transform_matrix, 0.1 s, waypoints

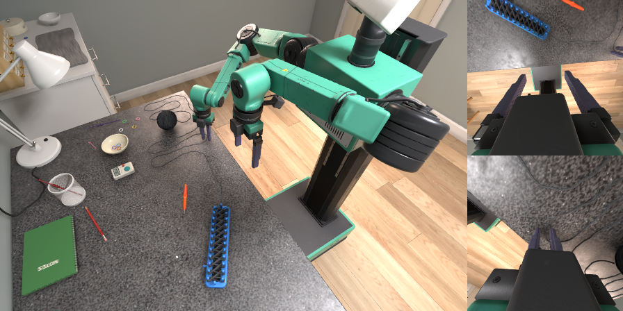R 373 -363 13, 0 0 -100, 69 -72 0, 17. L 391 -14 281, 0 0 -100, 0 -100 0, 80. Camera 642 366 829, -31 -55 -78, -87 50 -1
right matrix: 0.721 0.693 -0.003 0.373 0.693 -0.721 0.003 -0.363 0.000 -0.004 -1.000 0.013; gripper: 0.017
left matrix: 1.000 0.000 -0.002 0.391 0.000 -1.000 0.002 -0.014 -0.002 -0.002 -1.000 0.281; gripper: 0.080

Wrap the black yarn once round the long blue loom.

right matrix: 0.720 0.694 -0.006 0.373 0.694 -0.720 -0.002 -0.363 -0.006 -0.003 -1.000 0.014; gripper: 0.000
left matrix: 1.000 0.000 -0.001 0.390 0.000 -1.000 0.001 -0.015 -0.001 -0.001 -1.000 0.281
